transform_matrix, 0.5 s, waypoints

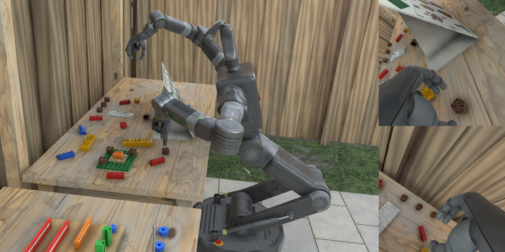R 594 -232 288, 0 0 -100, 100 0 0, 38, tips 15 20 124, 24 73 125, 6 73 125, -10 40 66, -22 39 60. L 351 268 68, 0 1 -100, -21 98 1, 56, tips 15 -11 124, 24 -82 125, 6 -82 125, -10 -40 66, -22 -39 59. Base. Camera 129 1681 724, 8 -92 -38, -99 -11 6
right matrix: 0.000 1.000 0.002 0.594 1.000 0.000 0.002 -0.232 0.002 0.002 -1.000 0.288; gripper: 0.038; thumb: 0.015 0.020 0.124; index: 0.024 0.073 0.125; middle: 0.006 0.073 0.125; ring: -0.010 0.040 0.066; little: -0.022 0.039 0.060
left matrix: -0.978 -0.207 0.001 0.351 -0.207 0.978 0.006 0.268 -0.003 0.006 -1.000 0.068; gripper: 0.056; thumb: 0.015 -0.011 0.124; index: 0.024 -0.082 0.125; middle: 0.006 -0.082 0.125; ring: -0.010 -0.040 0.066; little: -0.022 -0.039 0.059
base: 0.000 0.000 0.000

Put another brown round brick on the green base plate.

right matrix: -0.001 1.000 0.003 0.595 1.000 0.001 0.002 -0.232 0.002 0.003 -1.000 0.288; index: 0.024 0.074 0.125; ring: -0.010 0.040 0.064
left matrix: -0.979 -0.205 -0.001 0.344 -0.205 0.979 0.003 0.266 0.000 0.003 -1.000 0.062; little: -0.021 -0.039 0.059
